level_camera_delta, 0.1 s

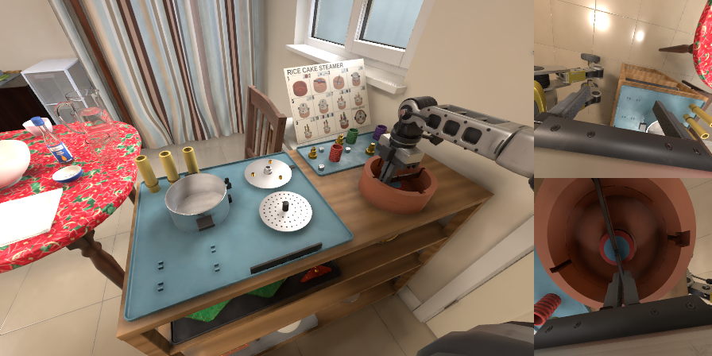R 356 413 488, 0 100 0, 24 0 -97, 5. L -332 205 98, 0 100 0, -33 0 95, 110. Base. Head -22 40. Camera 478, 0 65 76, 100 0 0

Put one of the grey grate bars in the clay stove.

R499500500500500501539 B500500500
